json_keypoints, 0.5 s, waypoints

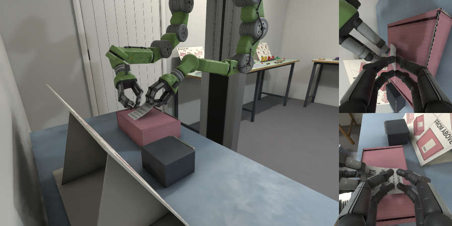R 635 10 924, 21 67 -71, 96 -30 0, 4, tips 18 -10 147, 18 10 146, -18 10 146, -18 -10 146. L 564 39 920, 80 -19 -57, -56 13 -82, 0, tips 18 5 146, 18 -6 146, -18 -7 146, -18 5 146. Base. Camera 1073 624 1169, -68 -64 -36, -68 73 -2
{"right": {"points": [609.6, -70.8, 1009.6, 623.3, 13.4, 924.3, 646.2, 6.3, 924.3], "thumb": [18.4, -10.2, 146.8], "index": [18.4, 9.7, 146.4], "middle": [-18.4, 10.1, 146.5], "ring": [-18.4, -9.7, 146.4]}, "left": {"points": [468.3, 61.3, 988.6, 558.7, 40.4, 911.8, 569.9, 37.8, 928.2], "thumb": [18.3, 5.1, 146.4], "index": [18.4, -6.2, 146.4], "middle": [-18.4, -6.6, 145.7], "ring": [-18.4, 4.8, 146.0]}, "base": [0.0, 0.0, 0.000]}

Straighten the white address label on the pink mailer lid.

{"right": {"points": [612.7, -53.5, 979.6, 626.6, 30.8, 894.5, 649.7, 23.6, 894.6], "thumb": [18.4, -10.1, 146.2], "index": [18.4, 9.6, 146.5], "middle": [-18.4, 10.0, 146.5], "ring": [-18.4, -10.0, 146.6]}, "left": {"points": [464.5, 62.0, 974.2, 554.9, 41.1, 897.4, 566.0, 38.5, 913.8], "thumb": [18.3, -5.7, 141.3], "index": [18.4, 10.4, 138.6], "middle": [-18.4, 8.7, 138.1], "ring": [-18.4, -10.2, 138.5]}}
